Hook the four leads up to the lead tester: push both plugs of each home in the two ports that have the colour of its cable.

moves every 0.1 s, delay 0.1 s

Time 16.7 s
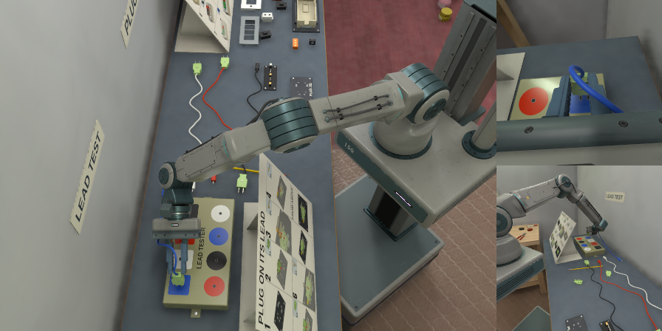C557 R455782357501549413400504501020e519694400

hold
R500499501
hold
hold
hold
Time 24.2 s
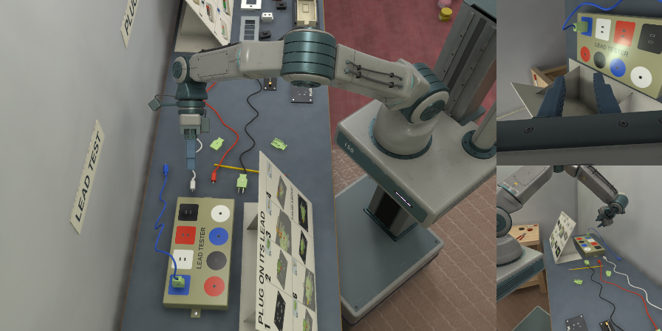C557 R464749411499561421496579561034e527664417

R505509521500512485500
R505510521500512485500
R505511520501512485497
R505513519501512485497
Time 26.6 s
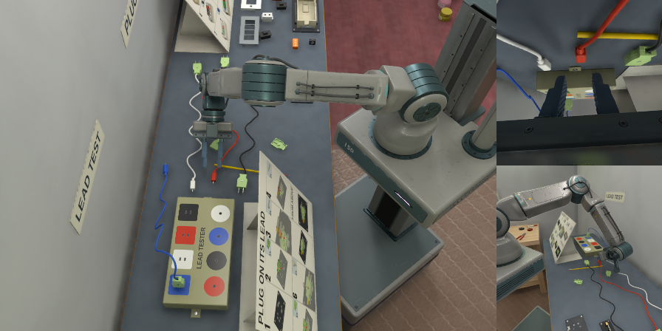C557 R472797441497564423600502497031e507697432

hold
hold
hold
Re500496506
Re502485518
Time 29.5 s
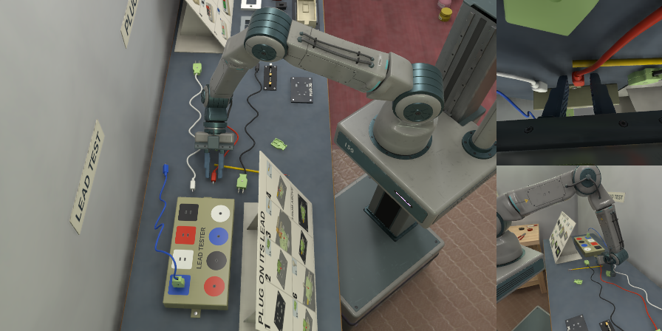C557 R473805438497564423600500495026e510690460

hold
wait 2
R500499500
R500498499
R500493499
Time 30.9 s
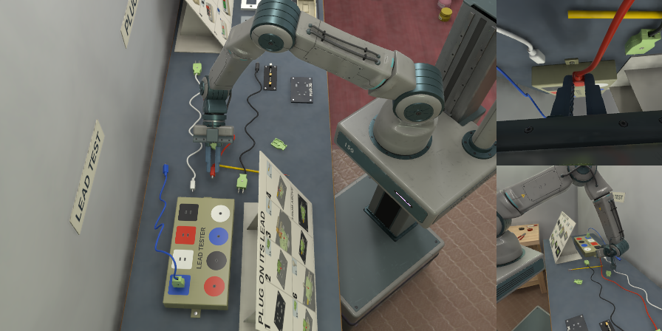C557 R473794436497564424600500495013e513680458

hold
R498497500500498501500
R497494500500497503500
R494490500501494507500
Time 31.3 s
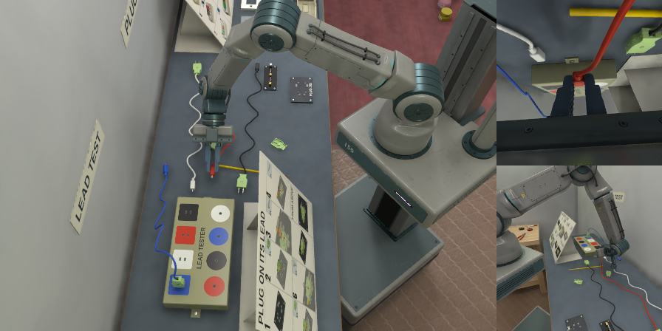C557 R473793436497564423600501497013e513680458

R492486501501492510500
R490482500501489512500
R488479500501488514500
R487478499502488515500
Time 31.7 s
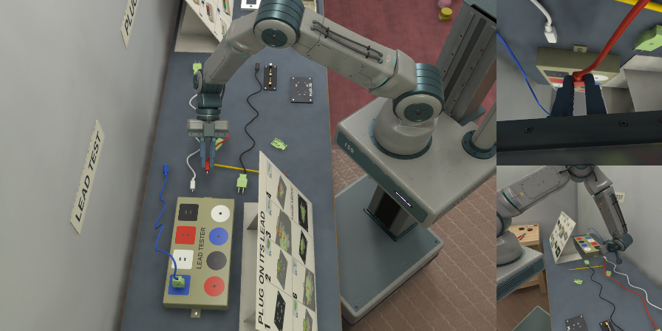C557 R469787436497565424598517511013e515677458

R488478498502488515500
R488478497502487515500
R487479496502487514500
R488480493501487514500
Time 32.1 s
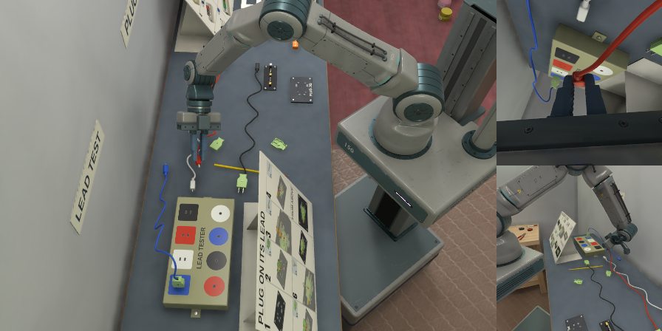C557 R463777435497567426588537529013e518672457

R488481491501487514500
R489481489502487514500
R490482487502487514500
R491484485502487515500
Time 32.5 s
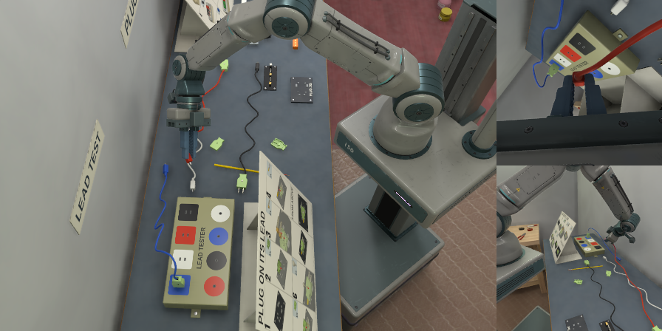C557 R458769431497568427571553546013e520668456

R491485483501487515500
R492486481501487514500
R493488479502487514500
R494489478502487514500
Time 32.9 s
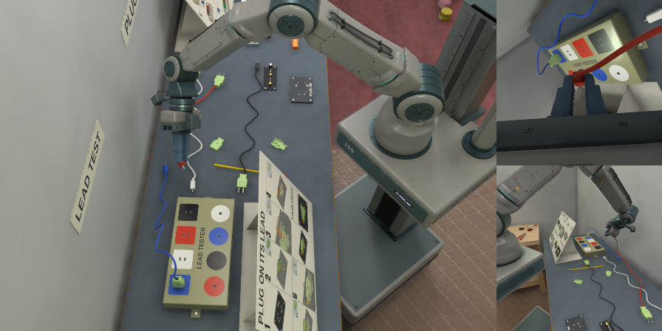C557 R455763424497569428548565560013e521665453

R495490478502487514500
R496492477502487514500
R497493476502487513500
R498494476502487513500
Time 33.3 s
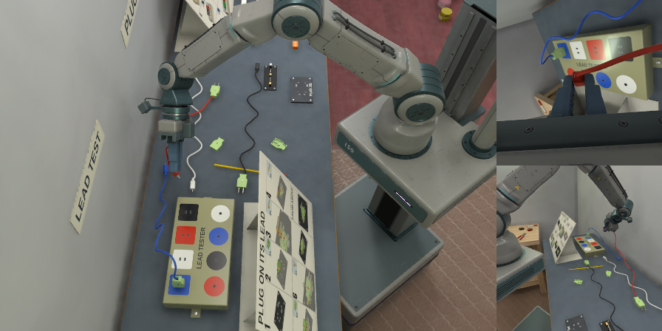C557 R453759414497571429520570569013e523663449

R499495476501486514500
R500496476501486514500
R500497478502487513500
R500499486501492508500
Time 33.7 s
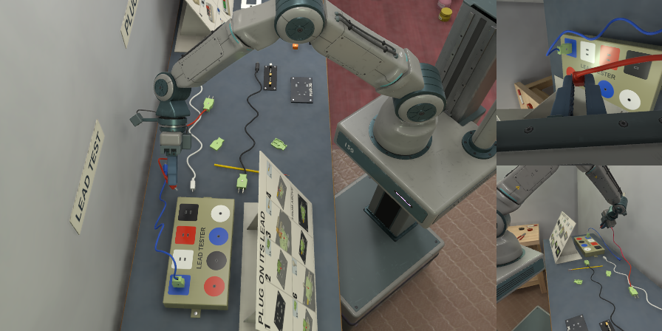C557 R452757404497571430492569571013e524662446

R500500495
hold
hold
hold
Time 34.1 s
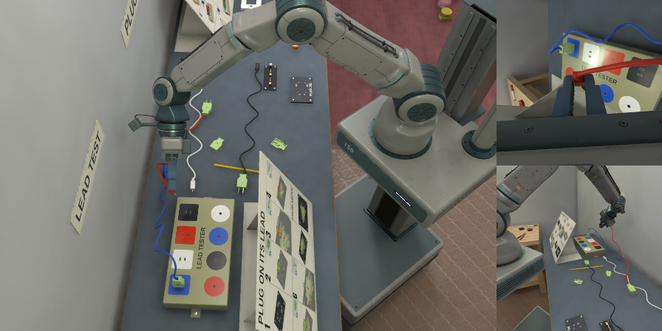C557 R452757401497572430485569571013e524662445

hold
R501500499
hold
hold
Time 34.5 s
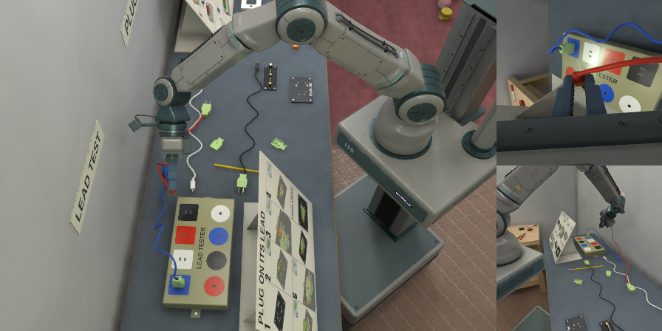C557 R452757401497572430485569571013e524662445

hold
R501500490501494506500
R502500479502488511500
R503501475502486513500
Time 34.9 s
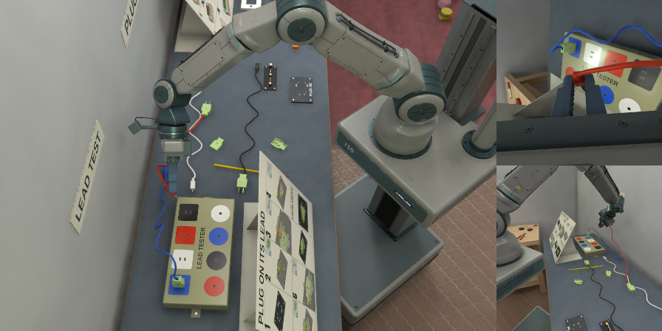C557 R452757398497572431477567571013e524661444

R504502476502486513500
R506503476502487514500
R507503476502486514500
R508505477502486513500
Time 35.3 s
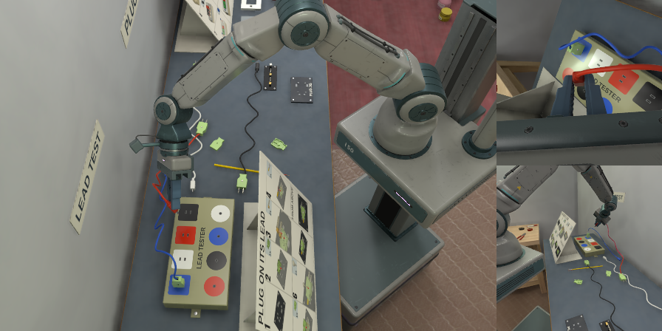C557 R454758387496573432450557565013e524661440

R508507478502486513500
R509508479502486513500
R511508479502486513500
R511510481502486513500
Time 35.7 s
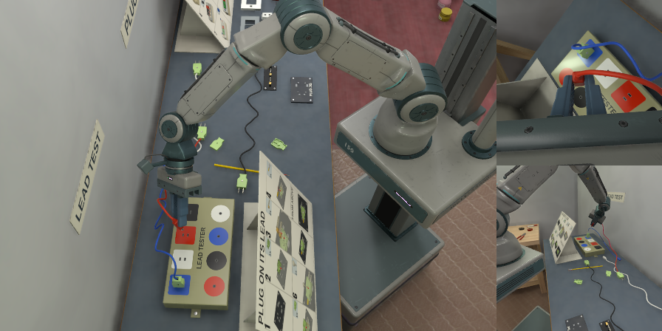C557 R458761378496575434427543553013e524661438

R512511482501486513500
R512512483501485512500
R512512484502485512500
R513514484502486513500e498503493
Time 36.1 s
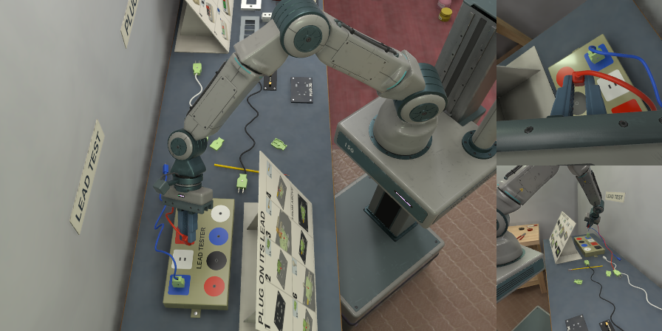C557 R463766370497576435411527536013e524662436

R514516483502486513500e497504494
R515518483502486512500
R515522485502486511500
R515526484501489509500
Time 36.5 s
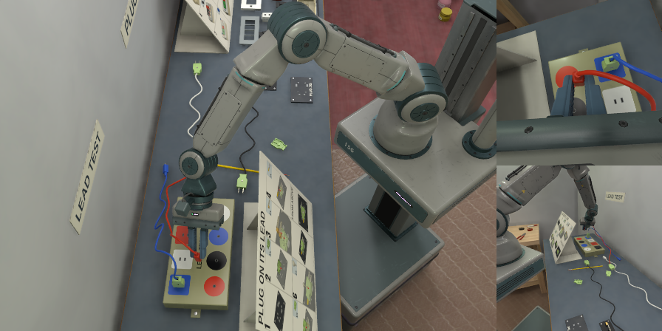C557 R469773363496577436402509516013e522664434

R516531484501492507500
R514531486501495504500
R511528489
R507520493500500501500
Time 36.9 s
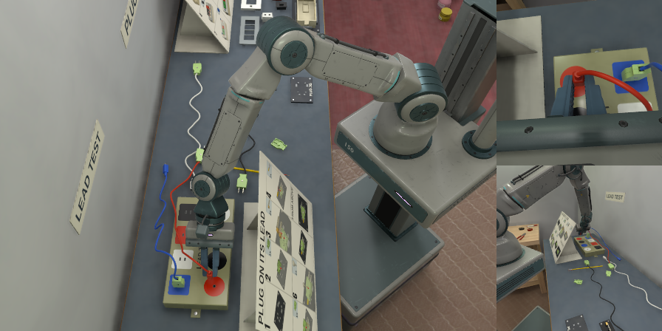C557 R475786356497578437400500505013e517672434

R504511496
R502504499500500500500
hold
R500500500
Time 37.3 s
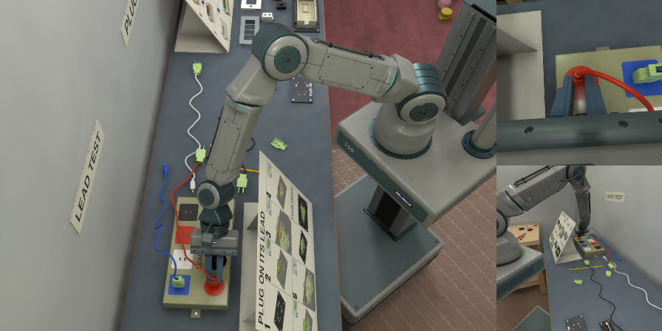C557 R477791355496578437400499505013e514677434

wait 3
R499501500
R499503500
R499504500
R500505500
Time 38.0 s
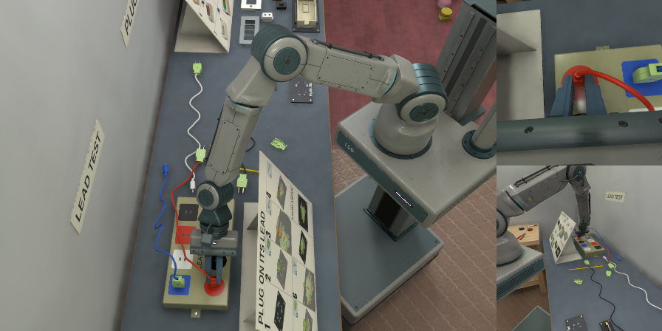C557 R477792355496578437400499505013e514678434

R500507500
R500508500500499501500
R500509500
R500511499502500500500
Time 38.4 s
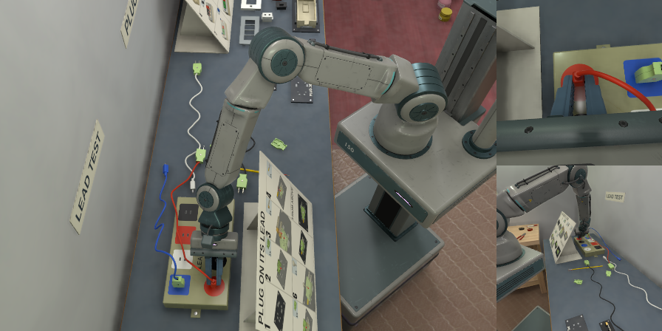C557 R477794355496577436400499504013e513680435

R500512499
R500512499503500500500
R500514499
R500516499
